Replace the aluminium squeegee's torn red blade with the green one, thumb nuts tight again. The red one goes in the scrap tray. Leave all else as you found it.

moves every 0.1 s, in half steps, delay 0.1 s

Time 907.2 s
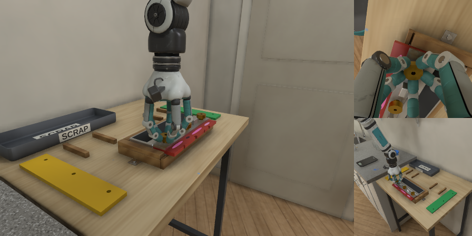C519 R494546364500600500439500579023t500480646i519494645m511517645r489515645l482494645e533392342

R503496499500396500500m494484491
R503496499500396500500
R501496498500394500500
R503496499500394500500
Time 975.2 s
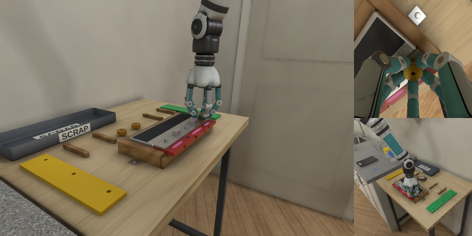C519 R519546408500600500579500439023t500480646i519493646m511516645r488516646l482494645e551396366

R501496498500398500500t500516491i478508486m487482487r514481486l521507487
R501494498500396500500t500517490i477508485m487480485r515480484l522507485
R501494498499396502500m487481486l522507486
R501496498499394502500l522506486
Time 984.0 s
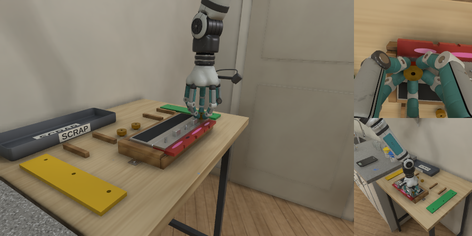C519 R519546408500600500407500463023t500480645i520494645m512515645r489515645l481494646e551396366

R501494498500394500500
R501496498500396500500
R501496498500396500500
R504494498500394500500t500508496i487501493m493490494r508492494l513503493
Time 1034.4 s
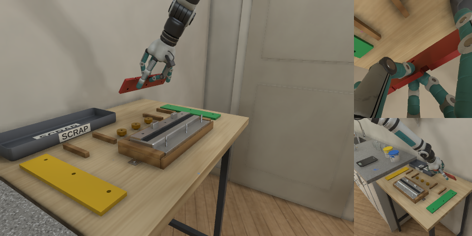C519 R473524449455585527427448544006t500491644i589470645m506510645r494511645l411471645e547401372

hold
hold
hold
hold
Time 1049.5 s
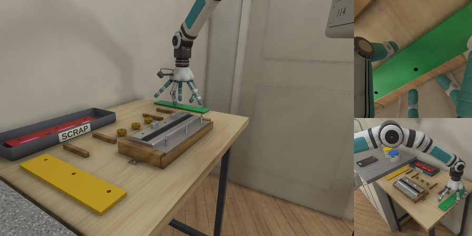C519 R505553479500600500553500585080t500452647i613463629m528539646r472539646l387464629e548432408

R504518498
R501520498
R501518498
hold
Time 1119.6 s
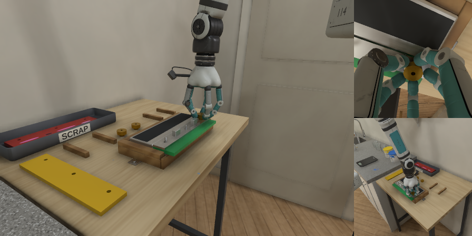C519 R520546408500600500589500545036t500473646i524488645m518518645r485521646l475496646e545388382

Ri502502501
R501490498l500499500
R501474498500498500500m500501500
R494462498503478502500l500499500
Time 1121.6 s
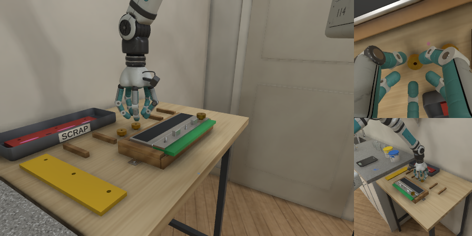C519 R467550410500600500401500516042t500471646i527490647m517523646r483523646l472491646e524411375

R501508498
hold
hold
R502508501
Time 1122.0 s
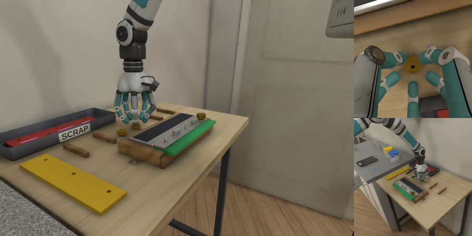C519 R467552410500600499401500515042t500471646i527490647m517523646r483523646l472491646e523412376

R502518501
R503522499
R503516499
R503508499
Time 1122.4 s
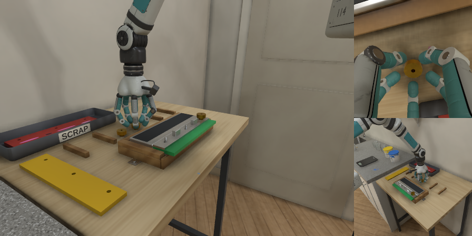C519 R467556410500600499401500515042t500471646i527490647m517523646r483523646l472491646e522415376

hold
hold
hold
R500498500502500501500t500503500i497502500m498498500r501498500l503501500
Rt500507500i496502500m496495500r503495500l506502500
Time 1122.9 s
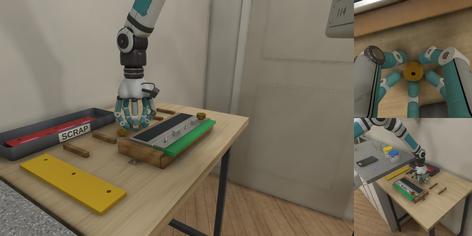C519 R467556410500600500401500515041t500471646i527491647m517523646r483523646l473491646e522415376

R502498501t500505500i495502500m497497500r505493500l509503500
R502498501t500505500i495502500m497496500r502497500l504501500
Rt500504500i495502500m497496500r503497500l504501500
Rr502498500
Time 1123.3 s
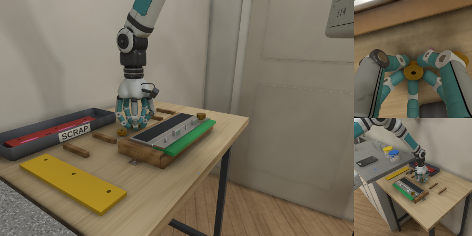C519 R467556410500600500401500515028t500478647i521493647m513518647r487518646l479493646e522415376

Rt500504498i494502497m497495497r504494497l507502497
Rt500508496i489503494m494491494r507490494l512504494
Rt500510494i486504491m492488491r508488492l514505492
Rt500507496i489503494m494491495r506492495l510504495
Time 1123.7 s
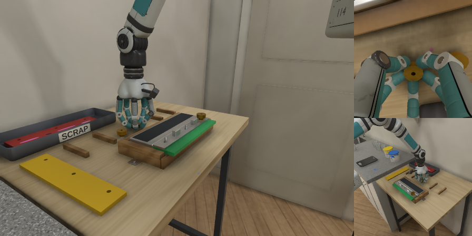C519 R467557410500600500401500515024t500480646i519494646m512517645r489516645l482494646e522415376

R503496499t500507496
R503480499500494500500
R501462498501482503500m495491495
R503444499506454506500
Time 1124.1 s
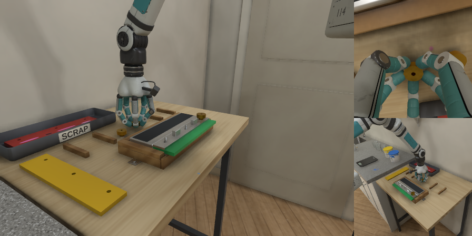C519 R467553410499600500400499509024t500480646i519494646m512517646r489516645l482494646e523412376

R508432496509426508500t500508496i489503494m495490494r506491495l511504494
R521434487512410508500t500509495i487504493m494488493r507490494l512505493
R536444478513404506500t500511494i484505491m492486491r508488492l515506491
R552456469516404506500
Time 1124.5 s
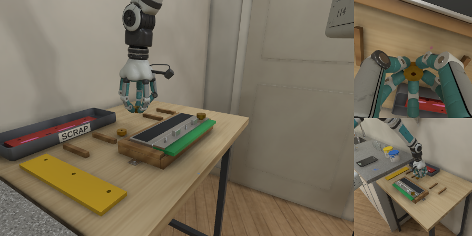C519 R471539408491599506415495448023t500480645i519494646m512517645r489516645l482494645e530397372

R560466463517406504500m492487492l514505492
R565476459518406502500
R567482461517408499500
R566486462516410494500
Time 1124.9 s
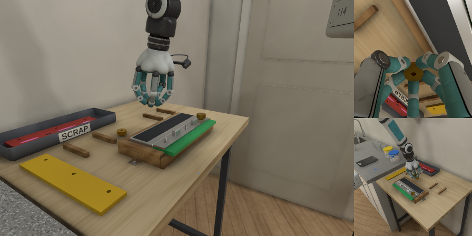C519 R482534401484598510462503408023t500480645i519494646m512517645r490516645l483494645e536387368

R561492466509414487500
R557496466503420481500
R557502466500420478500
R559504465496414478500
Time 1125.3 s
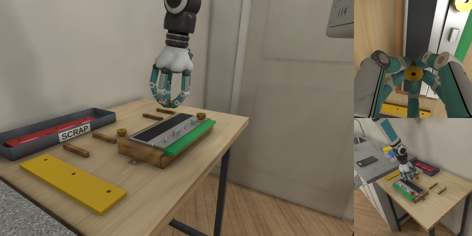C519 R495533393489599506525509404023t500480645i519494646m512517645r490516645l483494645e541380365

R555504467493422481500
R543504476494444487500
R526502486497466493500m493486492r507488493
R511500495
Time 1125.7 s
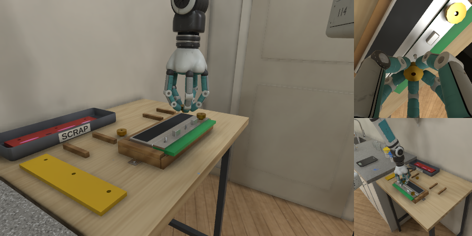C519 R506534386500600500569500428023t500480645i519494646m512517645r490516645l483494645e542379364

R503498499498498499500
hold
hold
R503518499
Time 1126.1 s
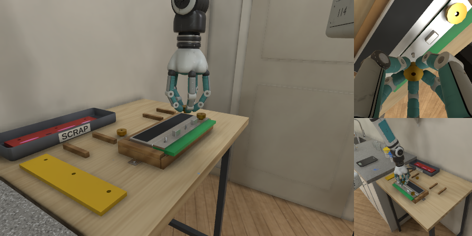C519 R506534386500600499572499430023t500480645i519494646m512516645r489516645l483494645e542379364

R502534501
R500536500
R500528500502502501500
R503514499
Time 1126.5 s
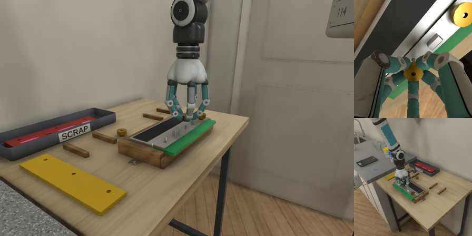C519 R506542386500600500571499430023t500480645i519494646m512516645r489516645l483494645e538384367

hold
R503498499
hold
hold
R502500501500498500500
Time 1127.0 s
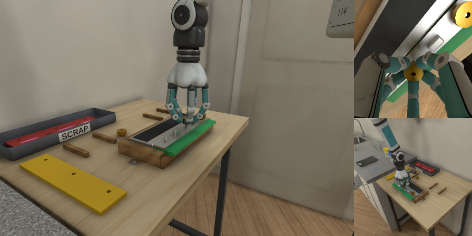C519 R506542386500600500571500429023t500480645i519494646m512516645r489516645l483494645e537385367

R502502501
R503506499
R501508498
R500508500m494485492
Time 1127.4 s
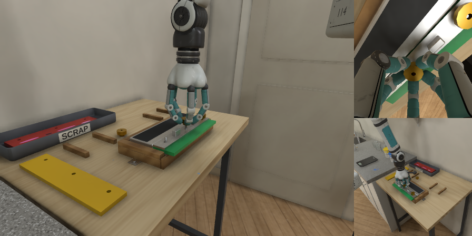C519 R506544386500600500571500430023t500480645i519494646m512516645r489516645l483494645e537386368

R502508501
R502508501
R500506500
R503498499
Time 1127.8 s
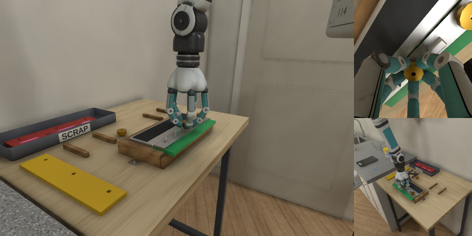C519 R506545386500600500571500430023t500480645i519494646m512516645r490516645l483494645e536387368

R502498501
hold
hold
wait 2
R500498500500544500500
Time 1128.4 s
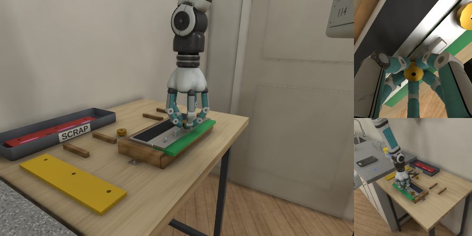C519 R506545386500600500571500430023t500480645i519494646m513516645r490516645l483494645e536387368

R500498500502586501500
R502498501502600501500
R502498501500600500500
R503500499500600500500t501511495m492485491r505487493l513504493
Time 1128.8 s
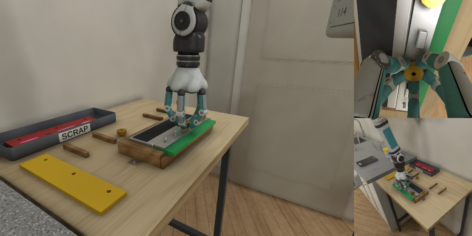C519 R506545386500600500509500400023t500480645i519493646m513516645r490516645l483494645e536387368

R503500499500600500500
R501498498500602500500
R501500498500604500500
R501500498500604500500
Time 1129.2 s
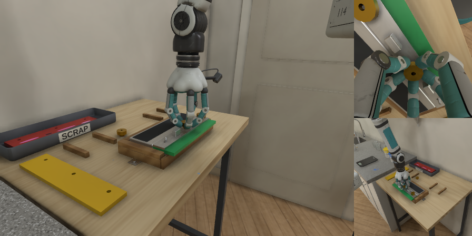C519 R506545386500600500445500416023t500480646i519493646m513516645r490515645l483494645e536387368

R501498498500604500500
R501500498500604500500
R501500498500604500500t501512494i484507491m493486492r506489494
R501500498502606501500
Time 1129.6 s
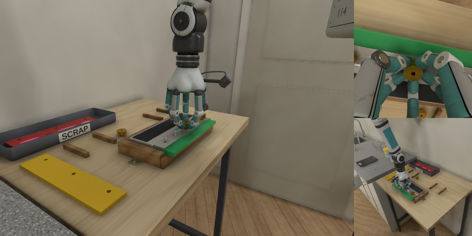C519 R506545387501600500402501480023t500479646i519493646m512516645r489515645l483493645e536387368

R501500498502606501500
R501500498499604502500
R501500498499604502500
R501500498500606500500
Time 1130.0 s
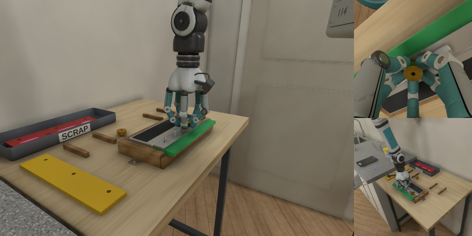C519 R506545386500600500423500564023t500480646i519494646m512516645r489515645l482494645e536387368

R499500497500606500500t501512494i484506491
R498500499500604500500
R500500500502604501500t501512493r506488493
R500500500502606501500
